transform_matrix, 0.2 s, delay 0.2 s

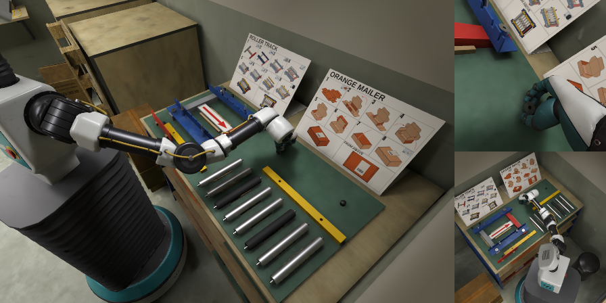R 508 -641 24, 0 -1 -100, 100 4 0, 23, tips 15 27 125, 24 64 126, 6 66 125, -10 40 66, -22 39 59. Base. Camera -189 -811 757, 58 36 -73, 47 -88 -6
matrix: -0.041 0.999 0.005 0.508 0.999 0.041 -0.005 -0.641 -0.005 0.004 -1.000 0.024; gripper: 0.023; thumb: 0.015 0.027 0.125; index: 0.024 0.064 0.126; middle: 0.006 0.066 0.125; ring: -0.010 0.040 0.066; little: -0.022 0.039 0.059
base: 0.000 0.000 0.000

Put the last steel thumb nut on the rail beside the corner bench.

matrix: -0.041 0.999 0.004 0.508 0.999 0.041 -0.005 -0.641 -0.005 0.004 -1.000 0.036; gripper: 0.006; thumb: 0.016 0.039 0.122; index: 0.023 0.057 0.124; middle: 0.006 0.061 0.123; ring: -0.010 0.040 0.063; little: -0.021 0.039 0.056
